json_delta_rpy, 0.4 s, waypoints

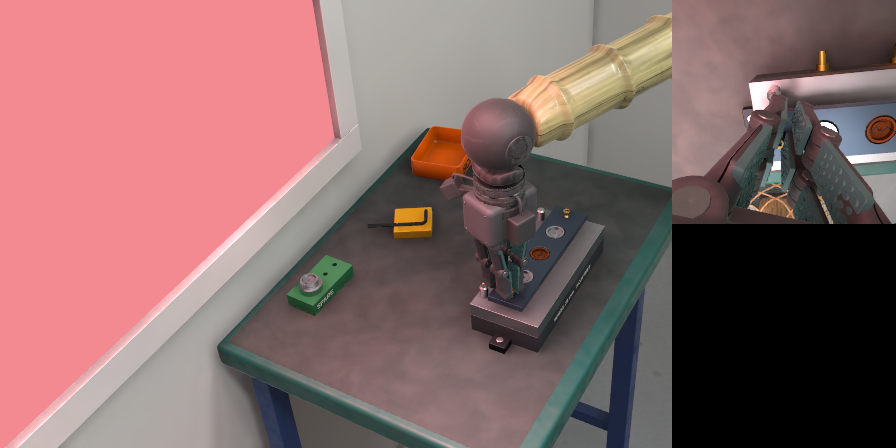R 697 87 890, 0 -1 -100, -19 -98 1, 8. Camera 120 808 1746, 61 -48 -62, -69 -71 -13

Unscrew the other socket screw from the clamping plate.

{"arm": {"position": {"x": -3.9, "y": 13.0, "z": -1.2}, "rotation": {"roll": 0.6, "pitch": 0.2, "yaw": 49.9}, "grip": 0.00}}
